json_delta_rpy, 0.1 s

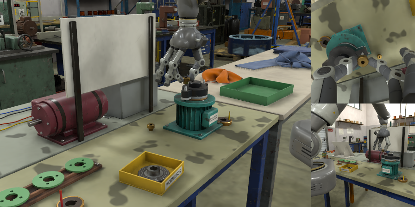R 593 269 222, 0 0 -100, -18 98 0, 22, tips 0 -25 175, 30 94 176, 0 21 178, -30 95 176. Camera -474 720 495, 91 -29 -31, -30 -95 1

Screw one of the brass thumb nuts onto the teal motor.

{"arm": {"position": {"x": 0.0, "y": 0.1, "z": -1.3}, "grip": 0.04}}
